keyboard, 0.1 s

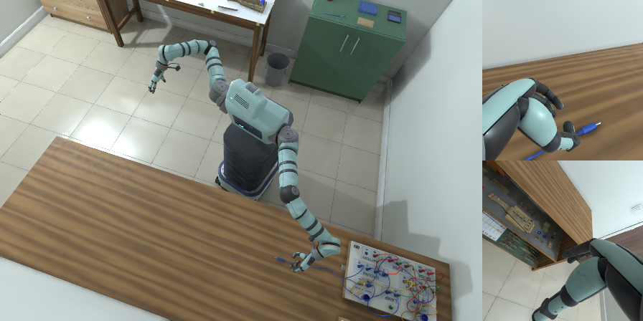R -382 1196 1078, -11 99 10, -58 1 -81, 81, tips 13 -10 103, 18 89 104, 3 90 105. L 332 1322 165, -64 74 22, 32 0 95, 13, tips 14 -21 90, 14 -58 92, 5 -36 62. Base. Camera 1384, 6 89 46, 100 -7 0

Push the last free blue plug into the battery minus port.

L> a2 f7 s1
